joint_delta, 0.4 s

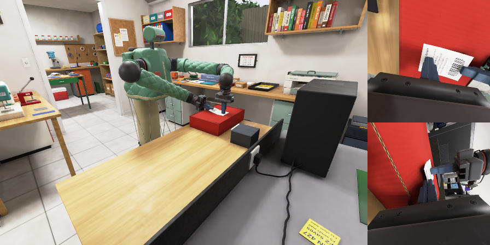R joints 96 35 -122 123 -1 -83 26, 785 -87 94, 97 0 -23, 23 0 97, 0. L joints 86 14 -89 76 86 -89 -28, 879 -86 92, -1 0 -100, -100 -1 1, 0. Torso joints 576. Base. Camera 1409 -1027 468, -63 67 -39, 73 68 -2

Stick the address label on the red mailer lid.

R505503505508506497495514 L498500499500499502500500 B500500500
